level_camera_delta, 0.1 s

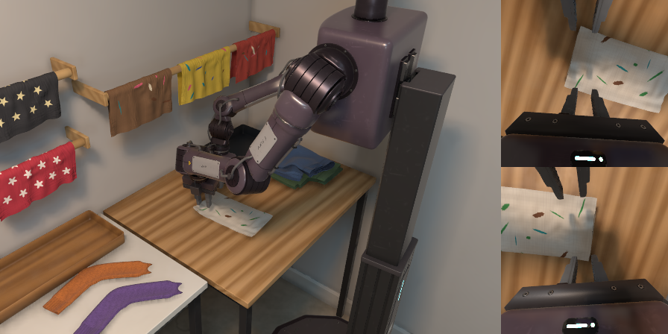R -96 971 1385, -8 98 -17, -93 -1 37, 26. L -131 967 1268, 6 98 17, 93 0 -37, 26. Base. Camera 1822, 1 54 84, 100 -3 0

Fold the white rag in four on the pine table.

R496511498496514498500 L483513509501513496500 B500500500
